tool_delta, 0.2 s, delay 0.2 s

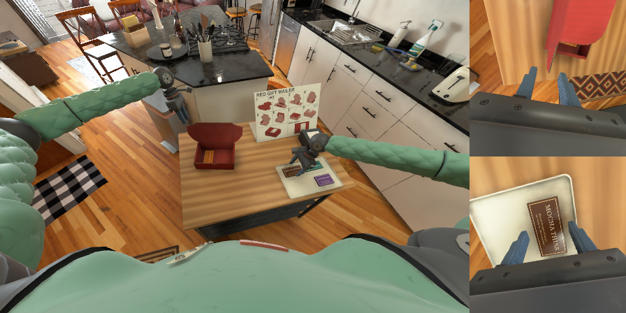R 329 737 440, -25 97 -6, -24 0 97, 70. L -261 560 635, 24 95 -19, -3 -19 -98, 38. Base. Head -3 54. Camera 778, 0 82 58, 100 0 0

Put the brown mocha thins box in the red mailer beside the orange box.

R495500519500500500488 L500500500 B500500500 E501499
